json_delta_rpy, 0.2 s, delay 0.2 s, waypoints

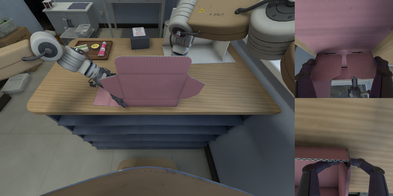R 496 -120 878, 0 0 -100, 0 -100 0, 15, tips 0 -16 129, 0 16 128. L 443 100 887, 1 -68 -73, 100 1 1, 126, tips 0 85 140, 0 -83 141. Base. Head 0 54. Camera 99 2 1310, 58 0 -82, 0 -100 0

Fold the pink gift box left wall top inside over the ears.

{"right": {"position": {"x": -0.3, "y": 0.5, "z": -0.6}, "rotation": {"roll": 0.0, "pitch": 0.1, "yaw": 0.1}, "grip": 0.00, "thumb": {"thumb_x": 0.0, "thumb_y": 11.2, "thumb_z": -6.8}, "index": {"index_x": 0.0, "index_y": -18.0, "index_z": -8.0}}, "left": {"position": {"x": 0.4, "y": -1.6, "z": -0.1}, "rotation": {"roll": 0.0, "pitch": 0.0, "yaw": 0.1}, "thumb": {"thumb_x": 0.0, "thumb_y": -7.3, "thumb_z": 3.9}, "index": {"index_x": 0.0, "index_y": 15.3, "index_z": 6.3}}, "base": {"forward": 0.1, "left": -0.5, "turn_left": 0.0}}
